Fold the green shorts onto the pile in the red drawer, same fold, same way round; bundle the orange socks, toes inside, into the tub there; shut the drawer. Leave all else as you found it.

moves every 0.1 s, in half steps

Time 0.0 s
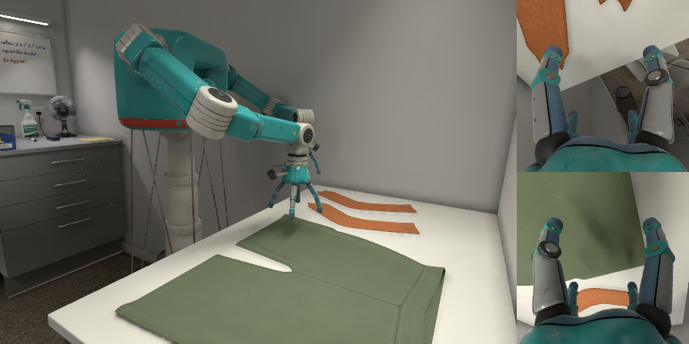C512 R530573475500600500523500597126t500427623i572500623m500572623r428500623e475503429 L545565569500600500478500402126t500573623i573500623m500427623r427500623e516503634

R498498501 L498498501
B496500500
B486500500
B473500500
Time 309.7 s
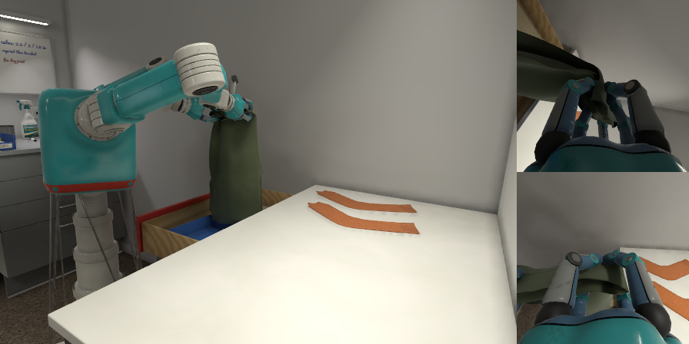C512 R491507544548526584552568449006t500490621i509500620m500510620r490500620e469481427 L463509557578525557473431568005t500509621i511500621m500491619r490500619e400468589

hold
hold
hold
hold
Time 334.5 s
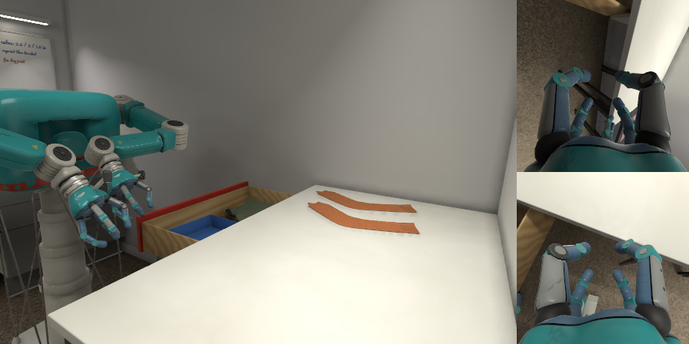C512 R418573420565575486433547442050t500468623i532500623m500531623r469500624e337501384 L419574460561574472577452542049t500531623i531500623m500469623r469500623e425527537

B487461436
B489460445
L500498500 B491458460
R504498502 L503498503 B493456476
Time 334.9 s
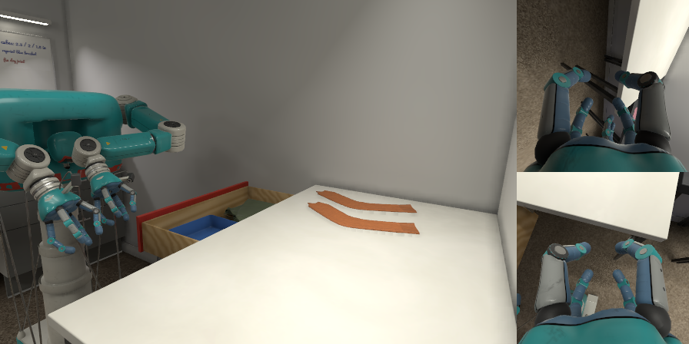C512 R406574412563575479427547450050t500468623i532500623m500531623r469500624e320501385 L411574452557574465581452533049t500531623i531500623m500469623r469500623e425527527

hold
hold
L498498501500498500500
hold
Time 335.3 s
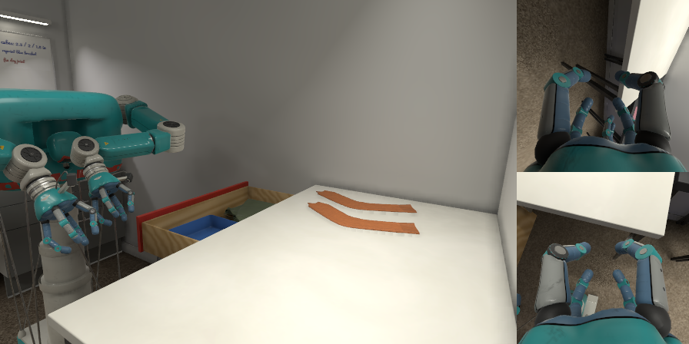C512 R404573412563575478427547450050t500468623i532500623m500531623r469500624e318501386 L410574452557574465581453533049t500531623i531500623m500469623r469500623e425528526

hold
L498496501
hold
R497496503
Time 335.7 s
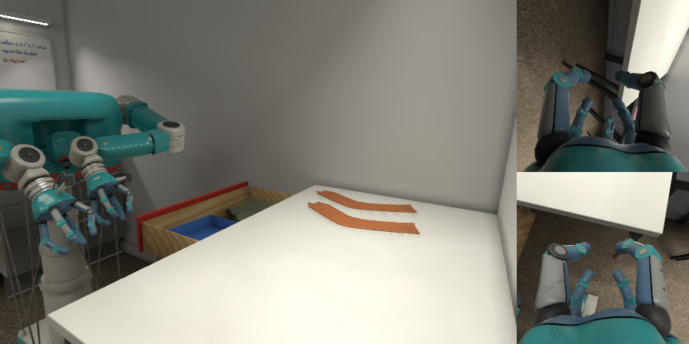C512 R403573412563575478426547451050t500468623i532500623m500531623r469500624e316501386 L409574452557574465582453533049t500531623i531500623m500469623r469500623e425528526

hold
hold
B502500495
B507500482
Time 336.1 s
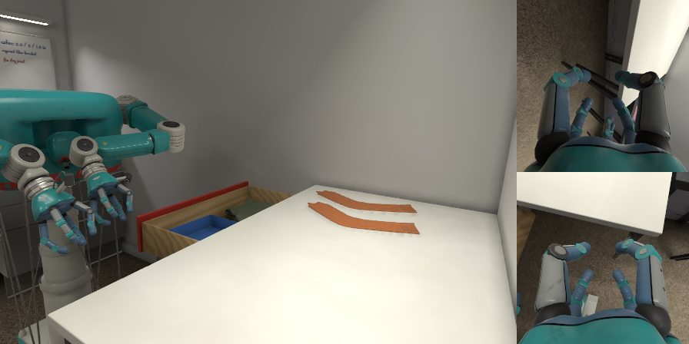C512 R404573411563575478427547451050t500468623i532500623m500531623r469500624e316501386 L410574451557574465582453533049t500531623i531500623m500469623r469500623e425527525

R499498498 L497498500 B513500462
R495498497 L497498497 B519498448
B521496455
B521496460
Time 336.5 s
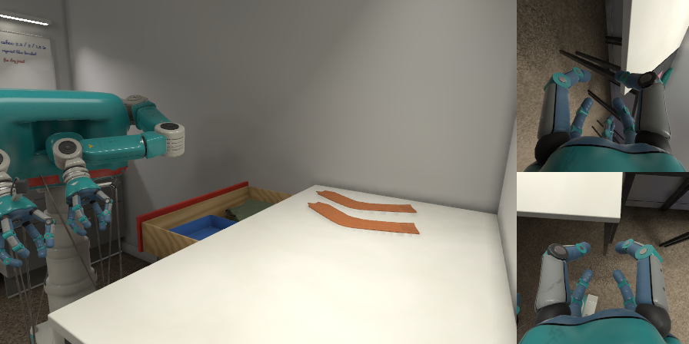C512 R388573394557575466419547466050t500468623i532500623m500531623r469500624e299501385 L402574432549574455586453517049t500532623i531500623m500469623r469500623e430528504

R501498502 B517494473
B510492487
R501496504 L498496504 B506491501
L498494507 B510491506
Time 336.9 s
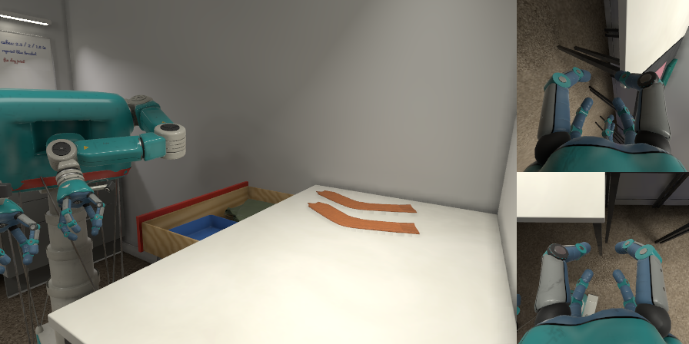C512 R386573389556575464417547469050t500468623i532500623m500531623r469500624e295501384 L401573426547574452587452513049t500532623i531500623m500469623r469500623e433528494

B520491511
B532492520
B542493532
B551495541
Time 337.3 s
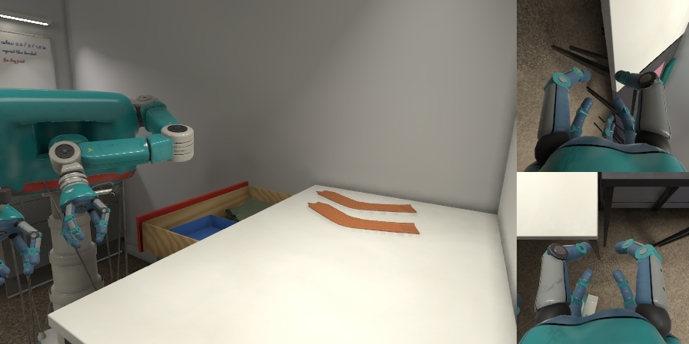C512 R396573377556575464417547470050t500468623i532500623m500531623r469500624e302501375 L411574415547574452587453512049t500531623i531500623m500469623r469500623e441528484

B558497549
R503498500 L501498502 B563499549
B566501546
B567502543
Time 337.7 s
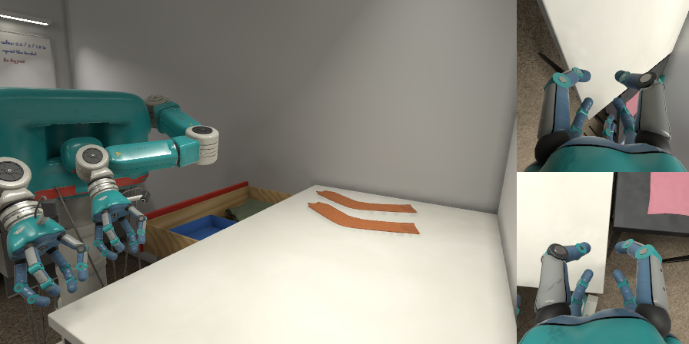C512 R427573364559575469421547462050t500468623i532500623m500531623r469500624e333501353 L438574402552574457585453521049t500532623i531500623m500469623r469500623e461528474

B565504536
B560505530
B553506521
B545507511
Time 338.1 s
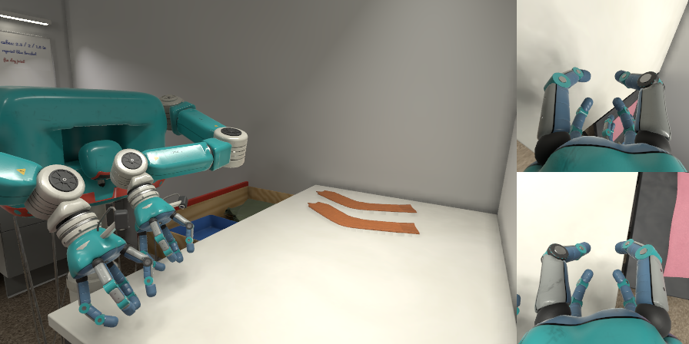C512 R458574354562575476425547454050t500468623i532500623m500531623r469500624e366501334 L465574394556574463583453530049t500532623i531500623m500469623r469500623e481528468

R494496502 L496496501 B534507502
B523508493
B511508486
R496494501
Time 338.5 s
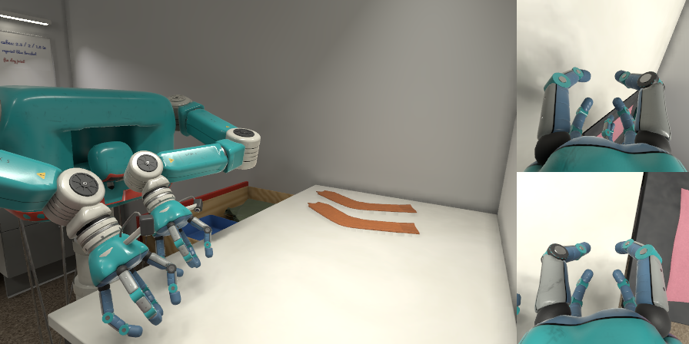C512 R465574350562575476425547454050t500468623i532500623m500531623r469500624e378501327 L472574389556574463583453530049t500532623i531500623m500469623r469500623e490528464

hold
hold
hold
hold
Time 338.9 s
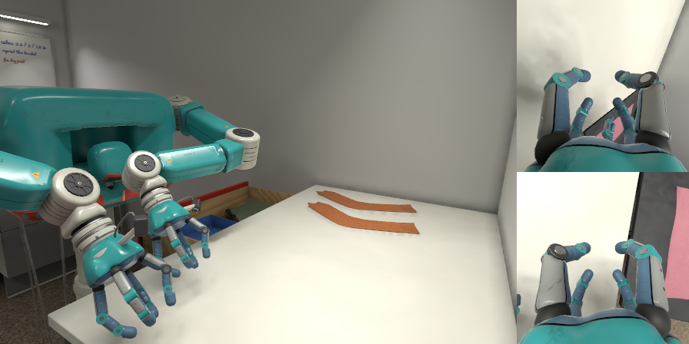C512 R464574349562575475425547454050t500468623i532500623m500531623r469500624e376501327 L472574389556574463583453530049t500532623i531500623m500469623r469500623e490528462

hold
hold
hold
Ri499500500 L503496503 B500500500
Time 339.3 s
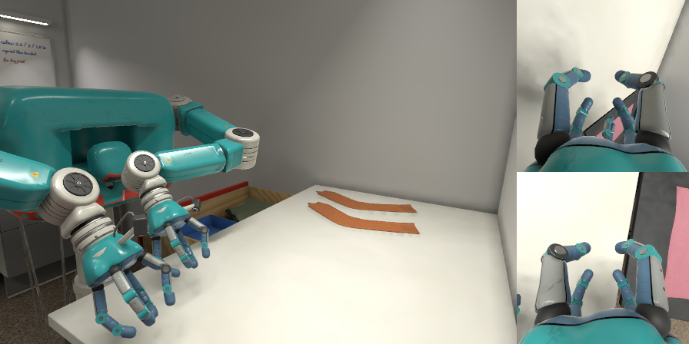C512 R464573349562575475425547454050t500468623i532500623m500531623r469500624e376501327 L471574389556574463583453530049t500532623i531500623m500469623r469500623e490528462

L505494509501498502500
L512492514500496503500
L514490517500496503500
L518488521501496504500
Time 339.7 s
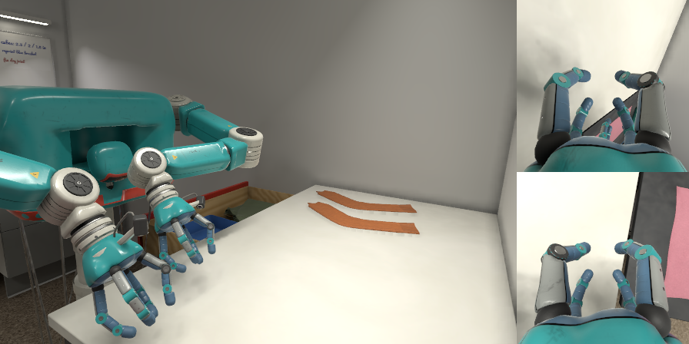C512 R464573349562575475425547454050t500468623i531500623m500531623r469500624e376501327 L474572392555575464583454531049t500532623i531500623m500469623r469500623e492527465

L522486526500494506500t500501500i501500500m500499500r499500500
R498496501 L528484529501492507500
R498496501500498500500 L533482535501490507500
R497494503500496497500 L538478541502488509500
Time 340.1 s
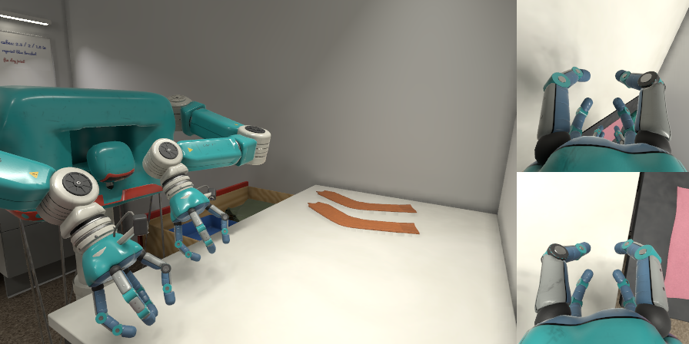C512 R464573350562575476425547453050t500468623i531500623m500531623r469500624e376501327 L481569399553579468583459537051t500532623i532500623m500468623r468500623e497526471

R497492503500496497500 L540478547501488510500
R497492505500496497500 L544478552501488510500
R498490507499494496500 L548478556502486511500
R495490507500492494500 L547476557502486511500
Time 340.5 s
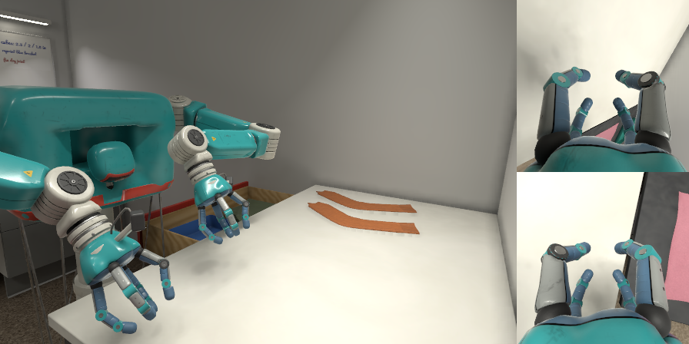C512 R463572351565573479429549450050t500468623i531500623m500531623r469500624e374501327 L491565411549583474583465544051t500532623i532500623m500468623r468500623e504525482

R495488507500490494500 L547478557502486511500t500501500i501500500m500499500r499500500
R495488507500490494500 L545480559502486511500
R495488507502490493500 L545482559502486511500
R494486508502488493500 L546484560502486511500
